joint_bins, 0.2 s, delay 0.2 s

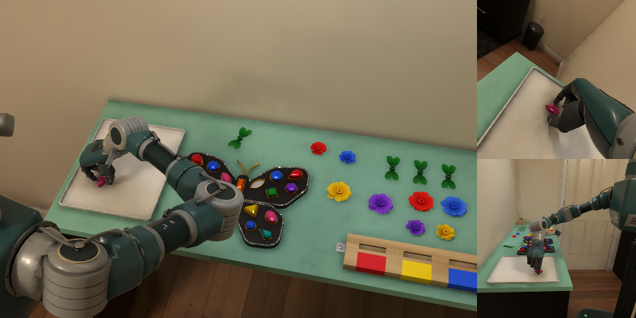R joints 63 16 -84 87 86 -54 -37, 455 158 800, 0 4 -100, -16 99 3, 15, tips 15 25 124, 15 68 126, 6 44 74, -10 40 66, -21 39 59. Torso joints 666. Base. Camera -218 -618 1967, 57 31 -76, 44 -90 -4

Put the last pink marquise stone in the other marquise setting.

128 128 128 128 128 128 128 9 128 130 128 128 124 128 128 128 128 128 128 128 128 128 128 128 128 128 128
